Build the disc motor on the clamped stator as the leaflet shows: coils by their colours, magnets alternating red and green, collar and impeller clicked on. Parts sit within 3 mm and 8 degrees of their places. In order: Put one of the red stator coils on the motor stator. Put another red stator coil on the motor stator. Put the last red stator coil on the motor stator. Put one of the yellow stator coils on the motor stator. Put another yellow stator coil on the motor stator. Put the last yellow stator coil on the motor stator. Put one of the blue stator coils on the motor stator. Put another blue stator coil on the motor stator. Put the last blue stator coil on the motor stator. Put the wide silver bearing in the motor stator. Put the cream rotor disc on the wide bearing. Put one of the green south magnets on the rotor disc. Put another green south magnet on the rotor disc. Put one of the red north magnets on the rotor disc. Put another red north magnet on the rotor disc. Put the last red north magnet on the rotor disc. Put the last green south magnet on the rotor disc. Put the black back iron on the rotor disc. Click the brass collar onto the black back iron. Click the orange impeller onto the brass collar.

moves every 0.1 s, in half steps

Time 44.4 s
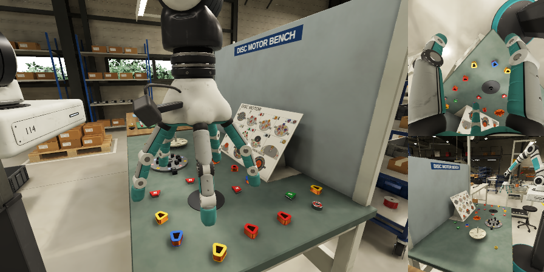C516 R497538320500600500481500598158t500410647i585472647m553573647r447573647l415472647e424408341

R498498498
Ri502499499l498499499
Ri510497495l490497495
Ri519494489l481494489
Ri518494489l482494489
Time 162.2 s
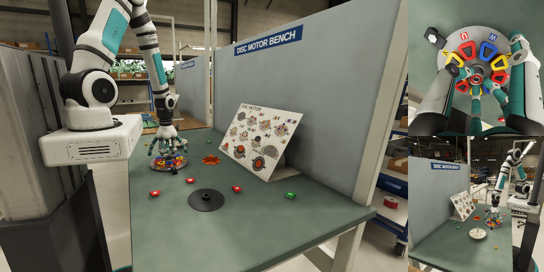C516 R456587464500600500519500402025t500480646i591471645m512517646r488517646l410471645e439430429

R502498498
hold
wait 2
R500502498
R500506500
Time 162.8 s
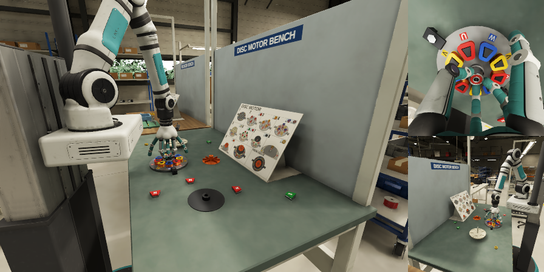C516 R457587464500600500519500402025t500480646i591471645m512517646r488517646l410471645e439430430

R500508500
R500508498
R500508498
R500506498
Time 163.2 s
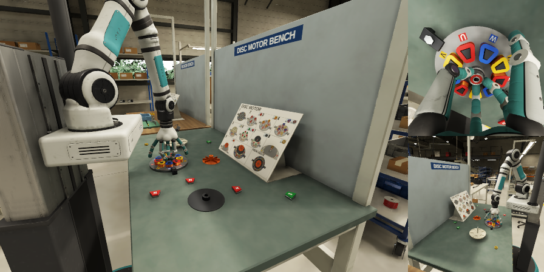C516 R457589464500600500519500402025t500480646i591471645m512517646r488517646l410471645e440431432

R500506498
R500506498
R500504498
hold
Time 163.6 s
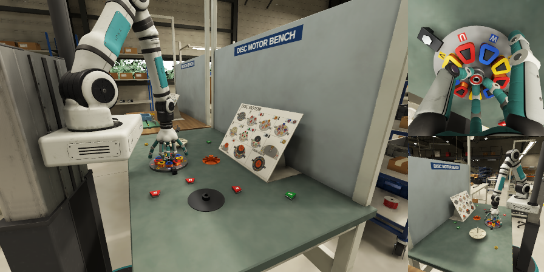C516 R457590464500600500519500402025t500480646i591471645m512517646r488517646l410471645e441432433

hold
hold
Rt500504498m497497498r503497498
Rt500499500m500499500r500499500
R500498498m501500500r500501500
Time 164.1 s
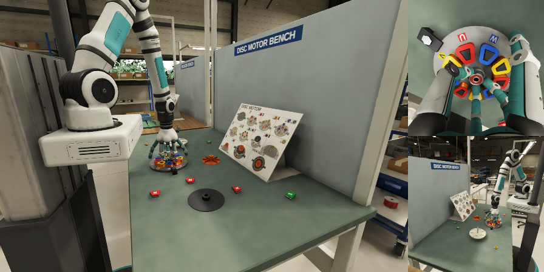C516 R457590464500600500519500402027t500479647i591471645m512518646r487517646l410471645e441432433

Rm501501500r499501500
Rt500500499
Rt500499500m501501500r499501500
Rt500497500m502503500r498503500
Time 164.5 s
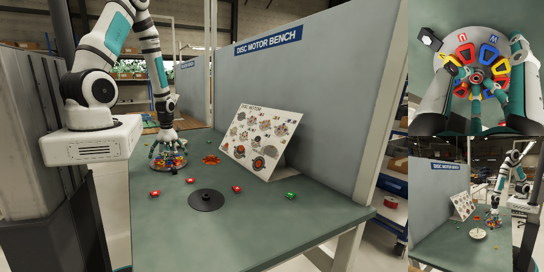C516 R457590464500600500519500402029t500478646i591471645m514519646r486519646l410471645e441432433

R498496498t500496500i505498497m501502500r498502500l495498497
R498484498i512496492r499502500l488496493
R500468500t500498500i513496492m501501500l487496492
R500456510i514495490l485495490
